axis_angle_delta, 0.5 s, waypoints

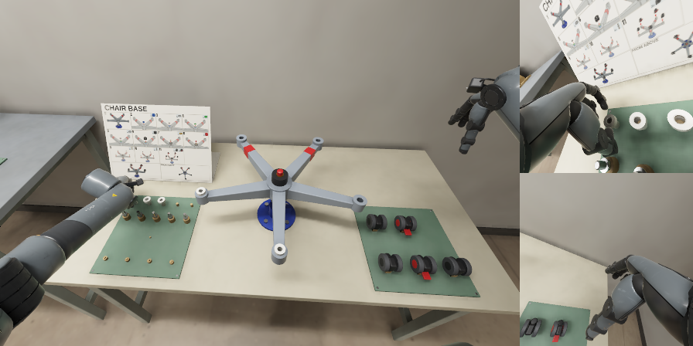R 499 -578 371, 0 -1 -100, 82 -57 0, 96, tips 17 -13 122, 29 106 123, 6 107 125, -18 107 121. L 732 357 34, 1 -1 -100, -95 -30 -1, 21, tips 17 -20 108, 26 -72 109, 6 -44 75, -13 -40 67. Base. Head -10 46. Camera 130 -14 711, 69 -12 -72, -18 -98 0

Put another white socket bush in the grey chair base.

right position: 0.0 0.0 0.0; rotation: 0.15 -0.03 0.99 0.1
left position: 0.0 0.0 -1.4; rotation: 0.90 0.42 0.04 0.3; gripper: 2.2; thumb: 0.0 0.0 0.0; index: 0.0 0.0 0.0; middle: 0.0 0.0 0.0; ring: 0.0 0.0 -0.1
base: 0.0 0.0 0.0
head: -0.1 0.0
